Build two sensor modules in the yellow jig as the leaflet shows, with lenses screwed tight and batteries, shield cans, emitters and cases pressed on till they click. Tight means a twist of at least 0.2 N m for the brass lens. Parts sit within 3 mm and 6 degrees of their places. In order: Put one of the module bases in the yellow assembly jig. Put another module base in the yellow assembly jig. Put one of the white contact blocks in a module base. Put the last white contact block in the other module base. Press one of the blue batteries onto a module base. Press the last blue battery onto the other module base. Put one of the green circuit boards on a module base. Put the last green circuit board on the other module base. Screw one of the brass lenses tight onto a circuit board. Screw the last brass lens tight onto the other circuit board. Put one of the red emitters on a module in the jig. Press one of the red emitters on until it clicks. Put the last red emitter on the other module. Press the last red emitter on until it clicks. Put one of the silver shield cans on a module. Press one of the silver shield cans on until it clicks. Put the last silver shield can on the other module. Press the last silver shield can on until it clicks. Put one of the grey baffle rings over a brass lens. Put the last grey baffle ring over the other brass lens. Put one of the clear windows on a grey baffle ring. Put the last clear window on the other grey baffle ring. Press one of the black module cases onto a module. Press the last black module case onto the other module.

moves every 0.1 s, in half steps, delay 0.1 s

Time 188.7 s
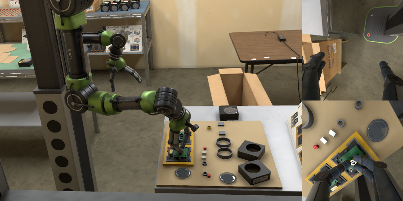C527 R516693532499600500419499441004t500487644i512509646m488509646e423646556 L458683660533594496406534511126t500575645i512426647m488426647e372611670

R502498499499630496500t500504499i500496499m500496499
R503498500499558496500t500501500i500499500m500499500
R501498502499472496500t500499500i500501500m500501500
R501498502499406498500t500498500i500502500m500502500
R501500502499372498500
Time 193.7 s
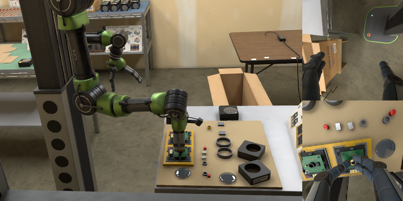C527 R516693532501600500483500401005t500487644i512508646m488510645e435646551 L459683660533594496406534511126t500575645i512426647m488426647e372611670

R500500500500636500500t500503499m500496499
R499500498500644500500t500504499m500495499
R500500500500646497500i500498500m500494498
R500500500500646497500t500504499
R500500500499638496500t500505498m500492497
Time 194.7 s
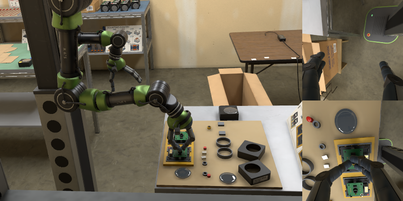C527 R516693531500600500400500510000t500490644i512502644m488510646e416645556 L458683660534594496406534511126t500575645i512426647m488426647e372611670

hold
R500500500
Ri500502501
hold
Ri500501501m500494498
R500500500
hold
Rt500501500
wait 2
R501502502500474500500i500501500m500498499
R500504503500432500500t500499500i500501500m500501500
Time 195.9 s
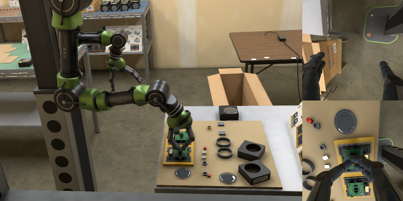C527 R516693531500600500401500511000t500490644i512502644m488510646e416645557 L458683660534594496406534511126t500575645i512426647m488426647e372611670

R500504503500392500500t500498500i500502500m500502500
R500504503500368500500t500497500i500503500m500504500
R501502504502358499500t500497500i500504500m500504500
R501502504502354499500t500497501i500507503m500501501
R501502504502352499500t500500501i500504502m500499500
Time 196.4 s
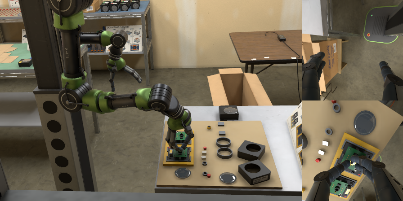C527 R516693532500600499414499449005t500486644i512505643m488513646e422646556 L458683660534594496406534511126t500575645i512426647m488426647e372611670

R500500503503354500500t500504499i500500501m500496499
R500498503503382500500t500506498i500497499m500495498
R500496503503424500500t500506498i500495499
R500498500501490502500i500495498m500495498
R500498500501556502500t500503499i500496499m500497499
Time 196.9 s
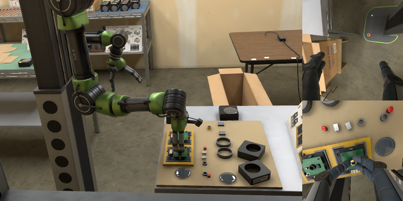C527 R516693532501600500483500401005t500487644i512508646m488511646e435646551 L459683660533594496406534511126t500575645i512426647m488426647e372611670

R500500500501606502500
R500498500500632500500
R500498500502642499500t500504499m500495499
R500498500500644497500m500494498
R500500500500644497500t500505498i500498499m500493497
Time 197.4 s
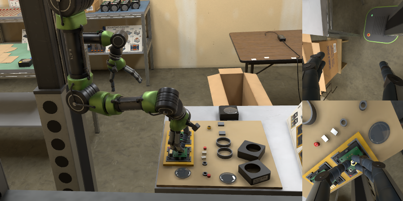C527 R516693532499600500431499428004t500488644i512505645m488512646e427646555 L458683660533594496406534511126t500575645i512426647m488426647e372611670

R500500500500644497500m500493497
R501500502499590496500t500502499i500501500m500497499
R501500502499506496500t500499500i500502501m500502501
R500502503500428497500t500497501i500504502m500503501
R500502503500382500500t500496501i500506502m500504501
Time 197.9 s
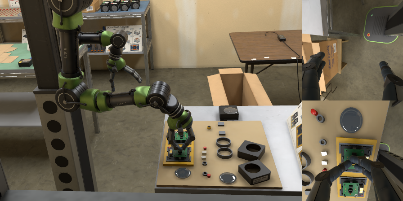C527 R516693532500600500400500493000t500489644i512502643m488511646e417645557 L458683660533594496406534511126t500575645i512426647m488426647e372611670

R500502503500362500500
R501502504502356499500t500497501i500507503m500500501
R500502503502354499500t500500501i500505502m500498499
R500500503502354499500t500504499i500501501m500496498
R500498503502380499500t500508497i500496499m500494497
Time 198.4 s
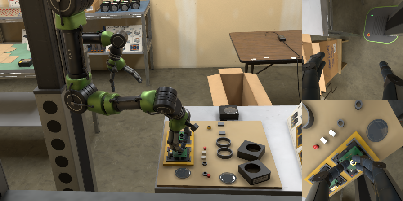C527 R516693532500600499440499420009t500484645i512508645m488513647e428646554 L458683660533594496406534511126t500575645i512426647m488426647e372611670

R500496503503424500500i500495499m500495498
R498498501503490500500i500494499m500495499
R500498500501558502500t500502499i500497499m500497499
R500500500501606502500i500496498
R500498500500632500500m500496499
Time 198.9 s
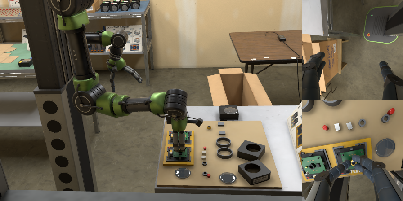C527 R516693532500600500470500405004t500487644i512507646m488511646e432646552 L459683660533594496406534511126t500575645i512426647m488426647e372611670

R500498500502642499500t500504499i500497499
R500498500500644497500m500494498
R500500500500646497500t500505499m500493498
R500500500500644497500m500493497
R503500500500618494500i500502502
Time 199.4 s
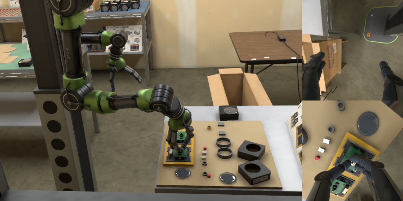C527 R516693532499600500409499460001t500488644i512502644m488511646e421646556 L458683660533594496406534511126t500575645i512426647m488426647e372611670

R503500500500576494500t500502500i500506503m500496499
Ri500506503
Rm500494499
Rt500502500i500505503m500493498
hold
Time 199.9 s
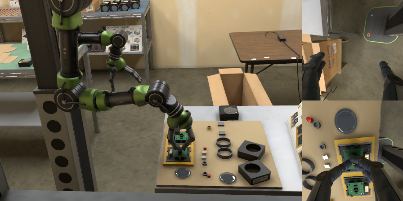C527 R516693531501600500401501511000t500490644i512501644m488511646e416645557 L458683660534594496406534511126t500575645i512426647m488426647e372611670

R500500500i500504502m500495498
Rt500501499
Rm500494498
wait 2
R500500500
Ri500505502m500493497
Ri500504502
Rm500493497
R501502502500488500500t500502500i500501501m500496499
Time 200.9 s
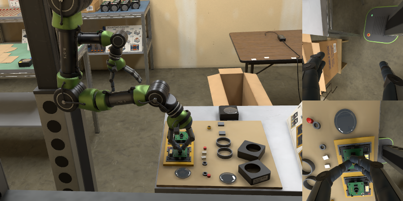C527 R516693531501600500401501511000t500490644i512502644m488510646e416645557 L458683660534594496406534511126t500575645i512426647m488426647e372611670

R500504503498448501500t500499500i500505501m500499499
R500506503498406501500t500495501i500511502m500503500
R500506503498376501500t500493501i500514502m500506500
R500504503500360500500i500514503m500506501
R501502504502356499500t500496501i500513503m500505501
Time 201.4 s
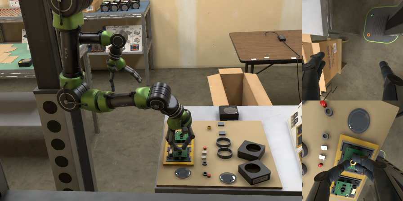C527 R516693532499600499406499465009t500485645i512510645m488513646e419645557 L458683660534594496406534511126t500575645i512426647m488426647e372611670

R503496503503354497500t500503500i500504501m500497500
R501496502502354499500t500504500m500496500
R500496500502366499500t500505500m500495500
R500496500503406500500t500501500i500497500m500499500
R500498500503460500500t500504498i500494499m500497499
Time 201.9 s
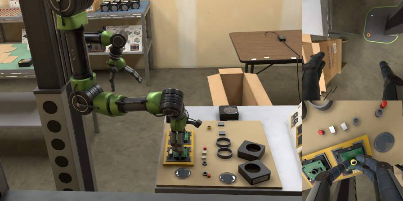C527 R516693532501600499480499402010t500487646i512516647m488512647e434646551 L458683660533594496406534511126t500575645i512426647m488426647e372611670

R500498500501532502500t500507497i500493498m500495498
R500500500501588502500t500505497i500495498m500496498
R500498500501624502500t500504499
R502498499500638500500m500497499
R502498499502642499500t500504499i500497499m500496499
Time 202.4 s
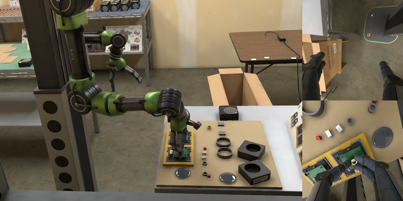C527 R516693532499600500444499417005t500489644i512512646m488510645e430646553 L458683660533594496406534511126t500575645i512426647m488426647e372611670

R502500499500644497500t500506498i500497499
R500502497500646497500t500503499i500499500m500499500
R502502499499620496500t500502499
R500502500499540496500t500500499
R498502501500458497500t500498500i500502500m500501500
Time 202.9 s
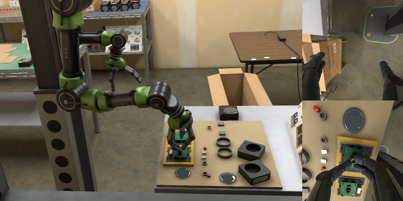C527 R516693532499600500400499493003t500490644i512511645m488509646e418645557 L458683660533594496406534511126t500575645i512426647m488426647e372611670

R498502501499396498500t500497500i500503500m500503500
R500502503500368500500
R501500502499358498500
R501498502502356499500t500497501i500498501m500499501
R501498502502354499500i500498501
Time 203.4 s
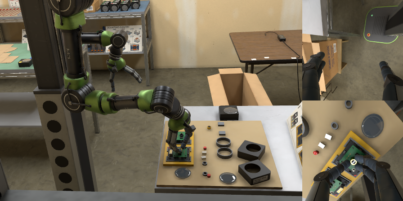C527 R516694532500600499427499432009t500487644i512514645m488512646e424646556 L458683660533594496406534511126t500575645i512426647m488426647e372611670

R501498502503366500500
R501496502503406500500t500500501i500501500m500500499
R500496500501462502500t500504499i500498499m500498499
R500498500501532502500t500508497i500496498m500495498
R500500500501588502500
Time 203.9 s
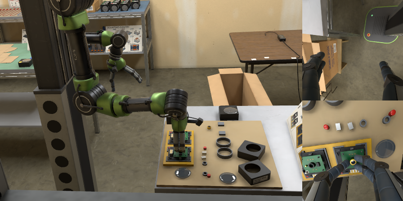C527 R516693532500600500481500402007t500487645i512511645m488510646e435646551 L459683660533594496406534511126t500575645i512426647m488426647e372611670

R500500500500622500500t500504499m500496499
R500498500500638500500t500502500i500498500
R500500500500644497500i500499500m500498499
R502500499500646497500
R500502497500646497500t500503499m500498500
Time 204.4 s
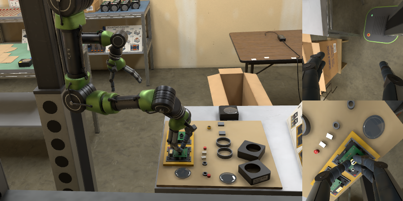C527 R516693532499600500412499453004t500488644i512509645m488509645e422646556 L458683660533594496406534511126t500575645i512426647m488426647e372611670

R502500499500632497500
R502500499499592496500
Rm500497499
Ri500499500
Rm500496498
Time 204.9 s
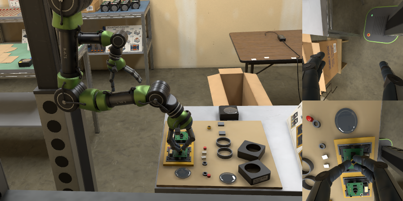C527 R516693532500600500401500510003t500489644i512509645m488509646e416645557 L458683660534594496406534511126t500575645i512426647m488426647e372611670

hold
hold
R501502502500456500500t500501500m500498499
R500502503500414500500m500499500
R500502503500376500500t500499500i500501500m500502500
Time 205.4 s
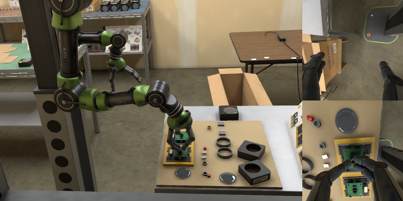C527 R516693532500600500400500502003t500488644i512509645m488508646e416645557 L458683660534594496406534511126t500575645i512426647m488426647e372611670

R501502502500362500500t500498500i500503500m500503501
R501502502502354499500t500498500m500504501
R501500502502354499500i500502502m500501501
R501498502502352499500t500503499i500499500m500497499
R500498500502360499500t500507498i500496499m500495498
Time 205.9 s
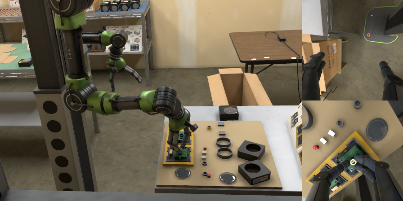C527 R516694532500600499438499421009t500486645i512513646m488511646e426646555 L458683660533594496406534511126t500575645i512426647m488426647e372611670

R500496500503396500500t500508498i500494498m500494498
R501496502503446500500
R501498502501518502500i500494498
R500500500501578502500i500493498
R500500500501618502500
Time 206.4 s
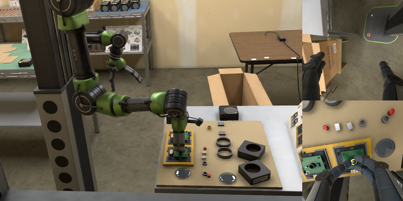C527 R516693532500600499471500404004t500489644i512512646m488508646e433646551 L458683660533594496406534511126t500575645i512426647m488426647e372611670

R500500500502636499500t500504498i500494498
R502498499500642497500t500505498m500495498
R502500499500644497500t500506498m500493498
R502500499500644497500i500497499m500493497
R500500500500630497500t500504499i500499500m500496498
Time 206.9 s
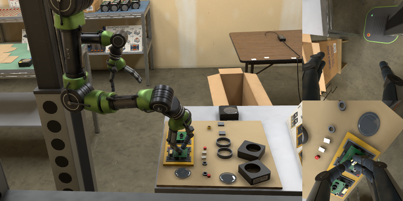C527 R516693532499600500406499467003t500489644i512508645m488510647e420646557 L458683660533594496406534511126t500575645i512426647m488426647e372611670

R500500500500558497500t500501499i500501500m500498498
R500502503500472497500t500497500i500506501m500502499
R498502504499406498500t500494501i500508502m500504500
R500502503499372498500i500509502m500505501
R501500502499360498500t500496502
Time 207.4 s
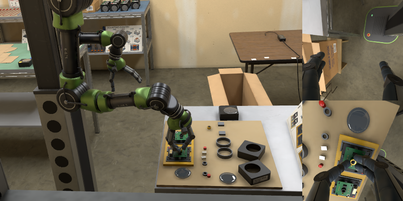C527 R516693532499600500405499467010t500485645i512512646m488513646e419645557 L458683660534594496406534511126t500575645i512426647m488426647e372611670

R503498500502354499500t500498501i500497500m500497500
R501498502502354499500t500502499i500497499m500497499
R500496503503360500500t500504500i500497500m500496500
R500496503503398500500t500505500i500497500m500497500
R498496501501448502500
